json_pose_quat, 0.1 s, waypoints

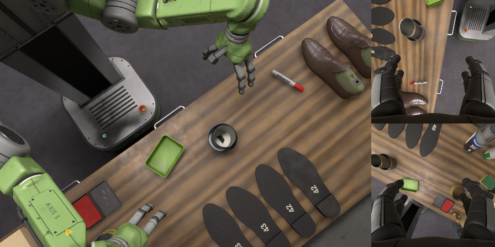R 613 -34 1133, 16 16 -97, 52 -85 -6, 119, tips 18 -67 147, 18 67 147, -18 67 147, -18 -67 147. L 381 400 1054, 20 -18 -96, -98 -11 -18, 126, tips 18 74 147, 18 -74 147, -18 -74 147, -18 74 147. Camera 529 149 1887, -11 7 -99, 59 81 0
{"right": {"position": [0.613, -0.034, 1.133], "rotation": [0.058, -0.957, -0.266, -0.098], "gripper": 0.119, "thumb": [0.018, -0.067, 0.147], "index": [0.018, 0.067, 0.147], "middle": [-0.018, 0.067, 0.147], "ring": [-0.018, -0.067, 0.147]}, "left": {"position": [0.381, 0.400, 1.054], "rotation": [0.001, -0.731, 0.669, -0.135], "gripper": 0.126, "thumb": [0.018, 0.074, 0.147], "index": [0.018, -0.074, 0.147], "middle": [-0.018, -0.074, 0.147], "ring": [-0.018, 0.074, 0.147]}}

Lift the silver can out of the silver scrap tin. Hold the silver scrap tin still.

{"right": {"position": [0.602, 0.025, 1.088], "rotation": [-0.060, -0.928, -0.179, -0.321], "gripper": 0.099, "thumb": [0.018, -0.057, 0.147], "index": [0.018, 0.057, 0.146], "middle": [-0.018, 0.057, 0.146], "ring": [-0.018, -0.057, 0.146]}, "left": {"position": [0.395, 0.393, 1.022], "rotation": [-0.038, -0.756, 0.614, -0.224]}}
